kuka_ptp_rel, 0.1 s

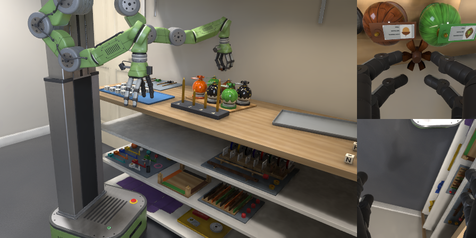R joints -6 -53 84 88 105 165 21, 349 -168 160, 0 0 -100, 0 100 0, 126, tips 18 -74 147, 18 74 147, -18 74 147, -18 -74 147. L joints 43 34 40 36 133 126 61, 514 617 193, 7 13 -99, -86 50 0, 34, tips 19 25 147, 18 -25 146, -18 -20 145, -18 19 145. Torso joints 760. Base. Camera 897 -1182 478, -33 89 -33, 93 36 4

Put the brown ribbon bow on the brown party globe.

R: PTP_REL {A1 0.11, A2 0.33, A3 -0.48, A4 0.08, A5 0.16, A6 -0.15, A7 0.04}
L: PTP_REL {A1 -0.06, A2 -0.02, A3 -0.18, A4 0.06, A5 0.09, A6 -0.20, A7 0.18}
L: GRIP(19.8)
SET_base({forward -0.5, left 0.1, turn_left 0.03})
